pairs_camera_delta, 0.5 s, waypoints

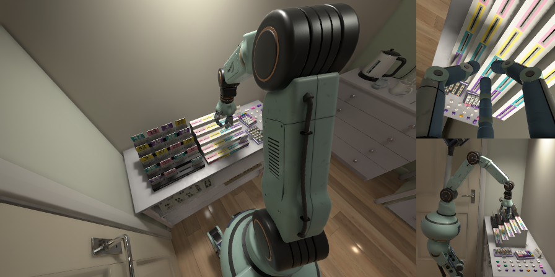R 86 -74 729, 3 64 77, -48 -66 57, 19, tips 0 -18 146, 15 9 146, -15 9 146. Base. Head -29 52. Camera 1525, 0 -62 -79

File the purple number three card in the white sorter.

position x=-196 y=-13 z=-35 rotation rx=+1.0 ry=-0.8 rz=+0.7 grip=+1 thumb thumb_x=+0 thumb_y=-1 thumb_z=+0 index index_x=-1 index_y=+0 index_z=-1 middle middle_x=+1 middle_y=+0 middle_z=-1 | base forward=+0 left=+0 turn_left=+0.0 | head pan=+0.1 tilt=+0.0
